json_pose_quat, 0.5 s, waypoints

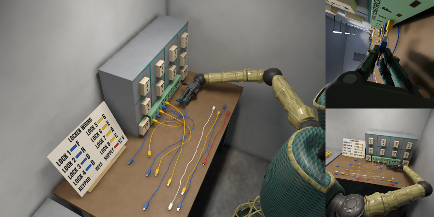R 823 -352 69, 9 99 -14, 0 -14 -99, 14. Base. Camera 295 818 1265, 36 -61 -71, -86 -51 0
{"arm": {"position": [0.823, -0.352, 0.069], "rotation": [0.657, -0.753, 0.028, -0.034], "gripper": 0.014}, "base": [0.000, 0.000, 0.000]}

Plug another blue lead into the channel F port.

{"arm": {"position": [0.857, -0.350, 0.052], "rotation": [0.703, -0.711, 0.018, -0.014], "gripper": 0.000}}
